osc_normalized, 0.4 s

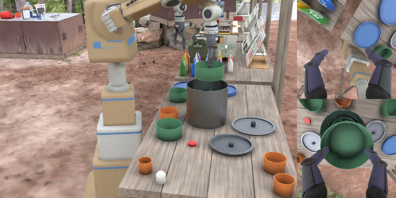R 462 -310 285, 0 0 -100, 18 98 0, 95, tips 0 -54 146, 0 57 149. L 390 281 253, 0 0 -100, 35 -94 0, 99, tips 0 58 146, 0 -57 147. Base. Camera 136 -1856 722, 2 93 -36, 100 -3 -3

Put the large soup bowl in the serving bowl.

[0.005, -0.005, -0.004, 0.000, 0.000, 0.000, -1.00, 0.000, 0.006, 0.000, 0.000, 0.000, 0.000, 0.005, -0.005, -0.001, 0.000, 0.000, 0.000, -0.57, 0.000, 0.000, 0.000, 0.000, 0.000, 0.000, -0.008, 0.010, 0.025]
